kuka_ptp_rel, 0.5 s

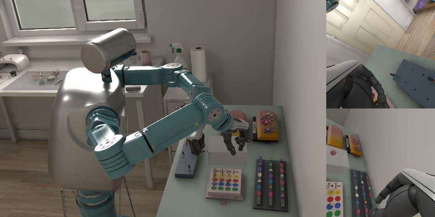R joints -12 104 47 94 113 -67 -13, 541 -420 216, 5 3 -100, 88 47 6, 5, tips 15 33 124, 16 61 126, 6 44 74. L joints 107 -10 -86 72 105 -58 -47, 459 -213 75, 19 -11 -98, 49 87 0, 0, tips 18 -39 106, 20 -51 107, 7 -43 65. Torso joints 151. Base. Camera 282 -1392 879, 4 89 -45, 99 -9 -9

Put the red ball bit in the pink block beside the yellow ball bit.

R: GRIP(4.6)
L: PTP_REL {A1 0.20, A2 6.12, A3 1.24, A4 12.54, A5 -8.66, A6 8.64, A7 -5.11}
L: GRIP(0.1)
